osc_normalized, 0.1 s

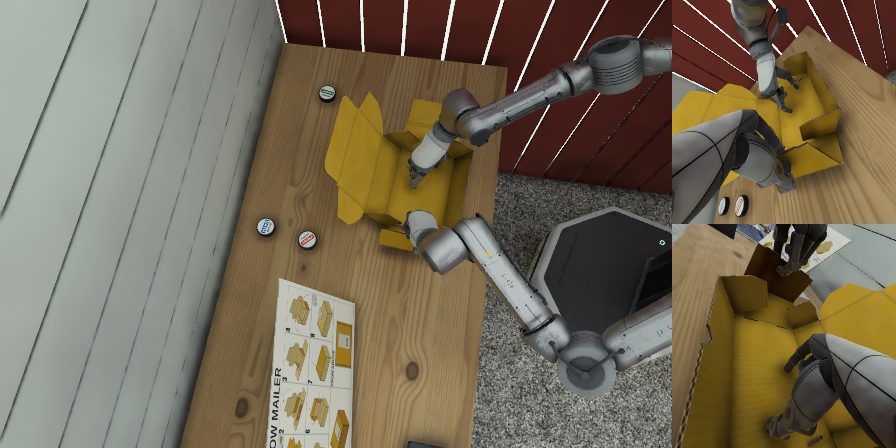R 713 155 17, 0 0 -100, 39 92 0, 47, tips 11 7 133, 16 93 134, 7 47 80, -11 43 71. L 660 364 103, 17 18 -97, -50 86 7, 0, tips 18 -43 122, 20 -58 122, 7 -49 68, -11 -46 60. Base. Camera 570 771 1388, 21 -27 -94, -89 -44 -7

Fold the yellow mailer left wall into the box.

[0.000, 0.000, 0.000, 0.000, 0.000, 0.000, 0.38, 0.000, 0.000, 0.000, 0.000, 0.000, 0.000, 0.000, 0.000, 0.000, 0.000, 0.000, 0.000, 0.015, -0.066, 0.038, 0.021, 0.011, -0.001, 1.00, 0.000, 0.000, 0.000, 0.001, 0.007, -0.005, 0.000, 0.000, 0.000, 0.000, 0.000, 0.000, 0.000, 0.000, 0.000]
